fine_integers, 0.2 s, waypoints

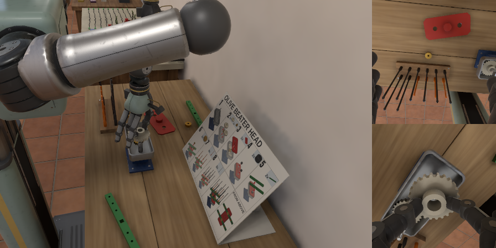R 320 -39 184, -1 1 -100, -77 -64 0, 23, tips 0 -21 144, 23 81 144, 0 20 146, -23 81 144. L 421 285 357, 0 0 -100, 0 -100 0, 126, tips 0 76 145, 23 -74 147, 0 -74 147, -23 -74 147. Base. Camera 210 -762 746, 28 76 -59, 95 -30 8
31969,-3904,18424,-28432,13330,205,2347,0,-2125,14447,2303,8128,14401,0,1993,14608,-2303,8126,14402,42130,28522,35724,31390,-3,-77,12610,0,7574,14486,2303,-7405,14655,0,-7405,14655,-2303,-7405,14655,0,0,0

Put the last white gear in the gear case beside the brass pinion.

31904,-3856,15106,-28345,13505,183,897,0,-1225,14158,2303,8097,14416,0,676,14190,-2303,8096,14417,42127,28555,35722,31421,11,-26,12610,0,7574,14486,2303,-7404,14655,0,-7405,14655,-2303,-7405,14655,7,-5,-2
